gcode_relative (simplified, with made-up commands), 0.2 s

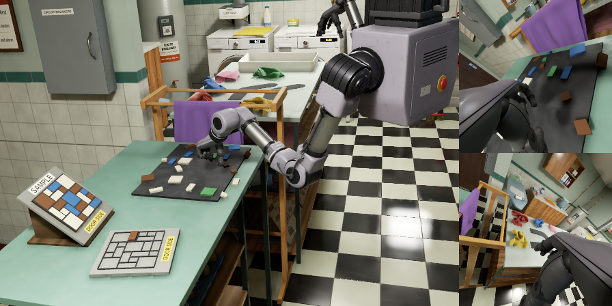R 611 -426 402, 0 0 -100, 100 0 0, 96, tips 15 -12 123, 26 105 124, 5 106 125, -16 106 122, -40 102 103. L 571 287 50, 0 2 -100, -100 3 0, 23, tips 15 -20 109, 23 -72 110, 5 -43 74, -11 -40 66, -27 -38 60. Base. Camera -742 1270 783, 72 -58 -39, -65 -76 -7

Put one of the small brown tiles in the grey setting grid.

T2 G91 G1 X15.7 Y-40.3 Z-9.0 A-0.1 B-0.3 C-5.1 S23.1
